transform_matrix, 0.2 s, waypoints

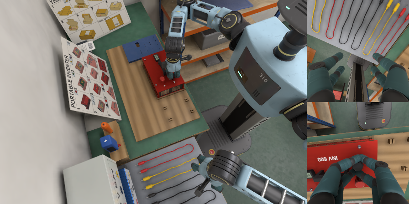R 339 -247 104, 0 0 -100, 10 99 0, 0, tips 20 0 127, 19 8 132, -19 0 127, -19 -8 132. L 420 242 183, 0 0 -100, 43 -90 0, 66, tips 18 41 131, 19 -41 131, -19 -41 131, -19 41 131. Base. Camera 578 235 896, -10 -43 -90, -93 36 -6
right matrix: -0.995 0.102 -0.004 0.339 0.102 0.995 -0.002 -0.247 0.004 -0.002 -1.000 0.104; gripper: 0.000; thumb: 0.020 0.000 0.127; index: 0.019 0.008 0.132; middle: -0.019 0.000 0.127; ring: -0.019 -0.008 0.132
left matrix: 0.905 0.426 -0.001 0.420 0.426 -0.905 -0.002 0.242 -0.002 0.001 -1.000 0.183; gripper: 0.066; thumb: 0.018 0.041 0.131; index: 0.019 -0.041 0.131; middle: -0.019 -0.041 0.131; ring: -0.019 0.041 0.131
base: 0.000 0.000 0.000

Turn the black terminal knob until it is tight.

right matrix: -0.960 0.278 -0.005 0.339 0.278 0.960 -0.001 -0.247 0.005 -0.002 -1.000 0.104; gripper: 0.006; thumb: 0.019 -0.014 0.131; index: 0.019 0.013 0.131; middle: -0.019 0.013 0.131; ring: -0.019 -0.013 0.131
left matrix: 0.905 0.426 -0.001 0.419 0.426 -0.905 -0.003 0.242 -0.002 0.002 -1.000 0.183; thumb: 0.018 0.042 0.131
